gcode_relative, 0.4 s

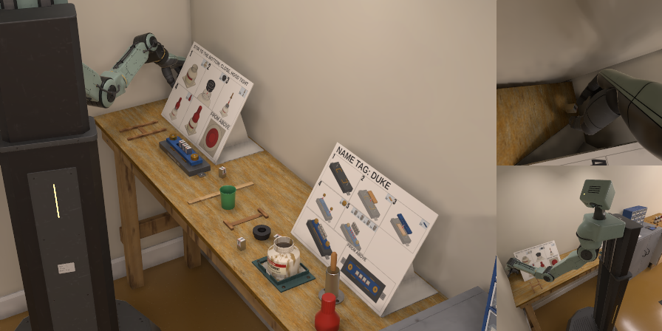R 644 -506 63, -26 -32 -91, 78 -62 0, 18, tips 20 30 148, 20 82 150, 8 53 90, -13 48 79. Base. Camera -2056 -41 1366, 83 -22 -52, -26 -97 0

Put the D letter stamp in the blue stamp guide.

G91 G1 X2.1 Y-9.5 Z-2.7 A0.0 B0.1 C0.5 S18.1
